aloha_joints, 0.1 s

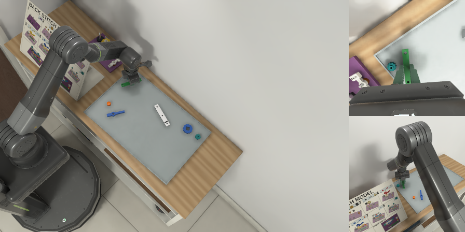R joints -1 58 74 0 48 26, 635 -50 889, 0 1 -100, -41 -91 -1, 15. Torso joints 539. Base. Camera 96 -619 2376, 35 18 -92, 67 -73 11
[-0.024, 1.007, 1.293, 0.007, 0.839, 0.446, 0.14, 0.539, 0.000, 0.000, 0.000]

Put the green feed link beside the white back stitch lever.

[-0.099, 0.971, 1.309, -0.004, 0.860, 0.799, 0.00, 0.539, 0.000, 0.000, 0.000]
